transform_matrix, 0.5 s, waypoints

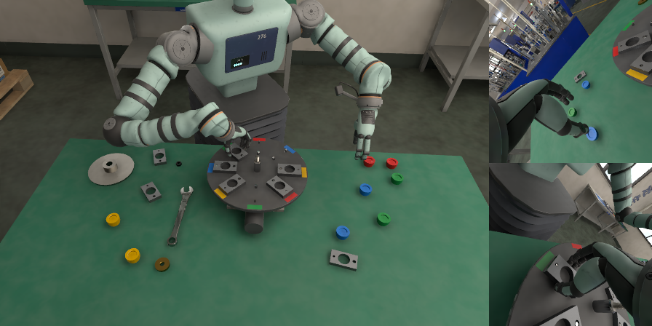R 337 -167 97, -1 0 -100, -24 97 0, 35, tips 13 15 105, 17 62 105, 4 62 105. L 559 101 174, 0 0 -100, -85 52 0, 51, tips 13 -7 105, 18 -71 105, 3 -71 105. Base. Camera 1055 -496 822, -64 32 -70, 45 89 -1
right matrix: -0.972 -0.236 -0.006 0.337 -0.236 0.972 -0.003 -0.167 0.006 -0.002 -1.000 0.097; gripper: 0.035; thumb: 0.013 0.015 0.105; index: 0.017 0.062 0.105; middle: 0.004 0.062 0.105
left matrix: -0.520 -0.854 -0.002 0.559 -0.854 0.520 0.002 0.101 -0.001 0.002 -1.000 0.174; gripper: 0.051; thumb: 0.013 -0.007 0.105; index: 0.018 -0.071 0.105; middle: 0.003 -0.071 0.105
base: 0.000 0.000 0.000

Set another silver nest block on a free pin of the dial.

right matrix: -0.972 -0.235 -0.005 0.337 -0.235 0.972 -0.005 -0.167 0.006 -0.003 -1.000 0.099; gripper: 0.053; thumb: 0.012 0.006 0.105; index: 0.017 0.072 0.105; middle: 0.003 0.074 0.105
left matrix: -0.520 -0.854 -0.001 0.559 -0.854 0.520 0.003 0.101 -0.001 0.003 -1.000 0.174
